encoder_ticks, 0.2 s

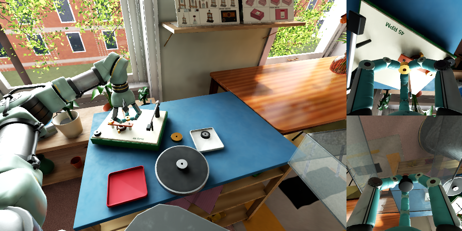R joints 126 60 -94 107 -119 142 87, 398 -333 302, 0 0 -100, 0 100 0, 15, tips 0 -13 144, 14 10 144, -13 10 145. L joints 81 62 -71 90 -139 126 148, 497 427 105, 0 0 -100, -97 26 0, 20, tips 0 18 132, 15 -9 132, -15 -9 133. Torso joints 252. Base. Head 24 38. Camera 105 35 535, 72 32 -62, 41 -91 0
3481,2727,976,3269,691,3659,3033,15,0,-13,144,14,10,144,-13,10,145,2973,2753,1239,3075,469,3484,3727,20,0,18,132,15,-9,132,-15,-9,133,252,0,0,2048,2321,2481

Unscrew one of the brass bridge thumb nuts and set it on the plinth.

3485,2725,975,3267,691,3662,3030,41,3,15,124,-33,-14,81,33,-12,93,3089,2749,1185,2994,450,3566,3608,5,0,13,130,9,-5,128,-8,-4,128,252,0,0,2048,2320,2481
